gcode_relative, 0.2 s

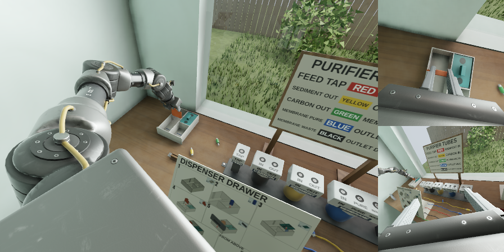R 411 -459 462, 58 74 -35, 76 -64 -10, 110. L 585 656 113, 47 12 -88, 26 -96 0, 27. Base. Head 46 45. Camera 107 58 740, 49 50 -71, 72 -70 0

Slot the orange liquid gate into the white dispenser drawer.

T2 G91 G1 X0.3 Y-0.5 Z-5.1 A0.0 B0.0 C0.0 S0.0
